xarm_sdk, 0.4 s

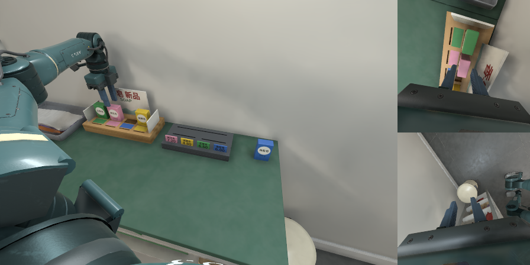R 445 -263 184, 20 -8 -98, -98 3 -20, 32. L 402 696 124, 1 2 -100, 94 35 1, 34. Base. Head 36 40. Camera 98 50 487, 62 45 -64, 59 -81 0
right.set_servo_cartesian([445.4, -263.1, 184.3, -168.5, -4.3, -92.4])
right.set_gripper_position(250)
left.set_servo_cartesian([402.1, 695.6, 124.3, 179.3, -1.1, 110.7])
left.set_gripper_position(260)
base.move(0.0, 0.0, 0.0)
head.move(35.9, 40.1)

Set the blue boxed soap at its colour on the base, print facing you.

right.set_servo_cartesian([445.6, -263.0, 184.4, -168.5, -4.3, -92.4])
left.set_servo_cartesian([402.1, 678.1, 128.4, 179.3, -1.1, 110.7])
head.move(35.7, 40.1)
